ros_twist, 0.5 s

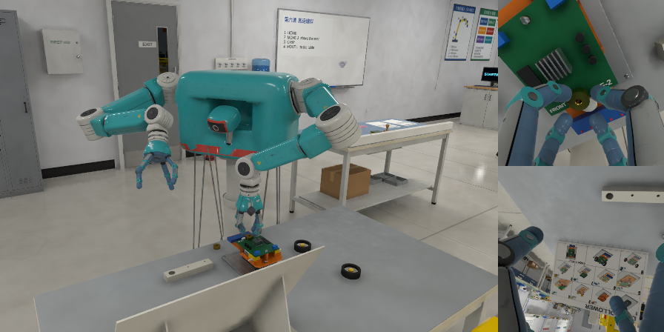R 429 -82 1118, 55 28 -79, -17 96 23, 96, tips 0 -55 123, 96 0 109, 0 55 123, -93 0 112. L 302 165 954, 0 0 -100, 94 -34 0, 30, tips 0 22 123, 21 0 123, 0 -22 123, -22 0 123. Base. Camera 1285 545 1498, -89 -35 -30, -37 93 2

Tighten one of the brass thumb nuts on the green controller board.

right_twist: {linear: {x: 0.000, y: 0.000, z: 0.000}, angular: {x: 0.00, y: 0.00, z: 0.00}}
right_gripper: {position: 0.096}
right_thumb: {thumb_x: 0.000, thumb_y: 0.000, thumb_z: 0.000}
right_index: {index_x: 0.000, index_y: 0.000, index_z: 0.000}
right_middle: {middle_x: 0.000, middle_y: 0.000, middle_z: 0.000}
right_ring: {ring_x: 0.000, ring_y: 0.000, ring_z: 0.000}
left_twist: {linear: {x: -0.007, y: 0.002, z: -0.025}, angular: {x: 0.00, y: 0.00, z: 0.00}}
left_gripper: {position: 0.030}
left_thumb: {thumb_x: 0.000, thumb_y: 0.000, thumb_z: 0.000}
left_index: {index_x: 0.000, index_y: 0.000, index_z: 0.000}
left_middle: {middle_x: 0.000, middle_y: 0.000, middle_z: 0.000}
left_ring: {ring_x: 0.000, ring_y: 0.000, ring_z: 0.000}
cmd_vel: {linear: {x: 0.000, y: 0.000}, angular: {z: 0.000}}
